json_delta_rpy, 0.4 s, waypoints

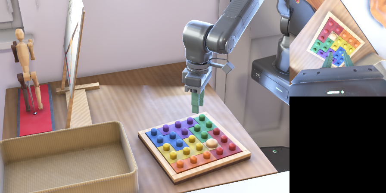R 592 189 181, 1 0 -100, 73 68 1, 34. Camera 1135 1130 863, -32 -80 -51, -92 39 -5

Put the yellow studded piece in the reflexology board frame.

{"done": true}
